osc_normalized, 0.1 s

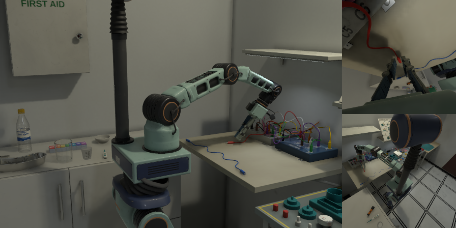R 550 230 45, -51 21 -83, -37 -93 -1, 20. Base. Camera -482 -1178 555, 41 88 -23, 91 -42 0

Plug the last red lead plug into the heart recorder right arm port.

[-0.040, 0.024, -0.027, 0.001, 0.001, 0.035, 0.70, 0.000, 0.000, 0.000]
